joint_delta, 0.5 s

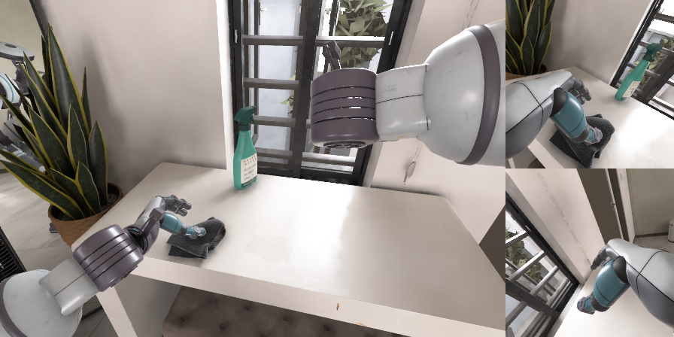R joints 146 33 -108 120 -133 101 -2, 786 -84 1124, 79 21 -57, 26 -97 0, 53, tips 22 7 153, 21 108 155, 9 54 92. L joints 34 49 -11 132 9 -63 106, 697 293 875, 62 -48 -62, -67 -74 -10, 75, tips 22 -10 153, 30 -105 154, 6 -106 154. Torso joints 362. Camera 245 20 1335, 83 19 -52, 23 -97 0

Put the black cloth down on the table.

R499500499500499500501500t500500500m500500499 L525551544547582444503501t499501500i500500500m500499500 T501
